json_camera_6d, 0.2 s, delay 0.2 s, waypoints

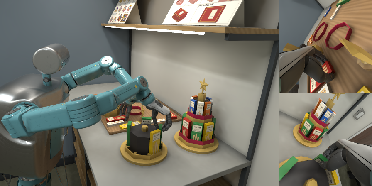R 95 155 912, -2 94 34, 99 7 -14, 11, tips 15 34 124, 21 60 125, 4 61 125. L -94 149 1263, -20 95 24, 42 31 -85, 43, tips 15 -17 124, 21 -74 125, 4 -76 125. Base. Camera 568, 3 -95 -32
{"right": {"position": [0.095, 0.155, 0.912], "rotation": [0.160, -0.333, 0.929, 0.987, 0.071, -0.145], "gripper": 0.011, "thumb": [0.015, 0.034, 0.124], "index": [0.021, 0.060, 0.125], "middle": [0.004, 0.061, 0.125]}, "left": {"position": [-0.094, 0.149, 1.263], "rotation": [0.885, 0.074, 0.460, 0.419, 0.307, -0.855], "gripper": 0.043, "thumb": [0.015, -0.017, 0.124], "index": [0.021, -0.074, 0.125], "middle": [0.004, -0.076, 0.125]}, "base": [0.000, 0.000, 0.000]}

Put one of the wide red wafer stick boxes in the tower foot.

{"right": {"position": [0.096, 0.154, 0.912], "rotation": [0.159, -0.332, 0.930, 0.987, 0.079, -0.140], "gripper": 0.013, "thumb": [0.015, 0.033, 0.124], "index": [0.021, 0.061, 0.125], "middle": [0.004, 0.062, 0.125]}, "left": {"position": [-0.090, 0.122, 1.253], "rotation": [0.885, 0.075, 0.460, 0.419, 0.303, -0.856], "gripper": 0.026, "thumb": [0.016, -0.027, 0.123], "index": [0.021, -0.065, 0.124], "middle": [0.004, -0.072, 0.125]}, "base": [0.000, 0.000, 0.000]}
